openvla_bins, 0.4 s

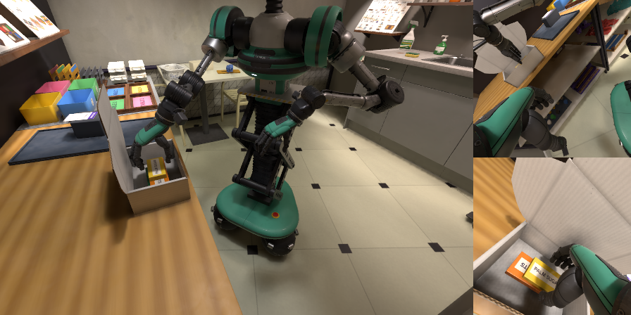R -253 15 678, -1 82 58, -92 22 -33, 62, tips 15 8 124, 21 85 125, 4 85 126, -13 86 121, -27 88 109. L 130 -29 792, 0 83 56, 100 -4 6, 73, tips 15 -3 125, 21 -90 126, 4 -90 126, -13 -91 122, -27 -92 108. Base. Camera 1291, 0 -82 -57

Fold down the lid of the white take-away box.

142 75 150 101 135 118 161 128 129 128 128 127 128 128 127 128 128 127 128 128 127 128 128 128 128 128 128 128 193 128 128 128 128 128 128 128 128 128 128 128 128 128 128 128 128 128 128
